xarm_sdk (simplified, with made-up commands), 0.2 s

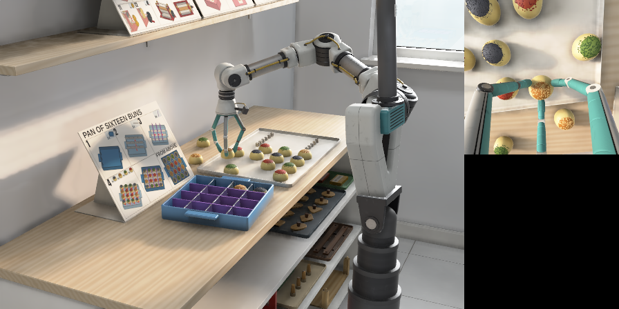R 672 -175 49, 0 0 -100, 51 86 0, 43, tips 0 -28 199, 24 14 199, -24 13 199. Base. Camera -609 1709 821, 53 -79 -33, -83 -55 0
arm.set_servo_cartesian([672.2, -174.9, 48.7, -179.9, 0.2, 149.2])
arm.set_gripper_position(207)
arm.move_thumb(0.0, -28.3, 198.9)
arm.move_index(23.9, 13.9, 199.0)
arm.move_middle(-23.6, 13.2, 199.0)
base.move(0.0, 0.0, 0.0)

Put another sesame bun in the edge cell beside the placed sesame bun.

arm.set_servo_cartesian([659.8, -154.7, 80.6, -179.9, 0.1, 149.2])
arm.set_gripper_position(134)
arm.move_thumb(0.0, -22.5, 197.7)
arm.move_index(15.4, 8.8, 196.7)
arm.move_middle(-15.1, 8.7, 196.7)
base.move(0.0, 0.1, 0.0)
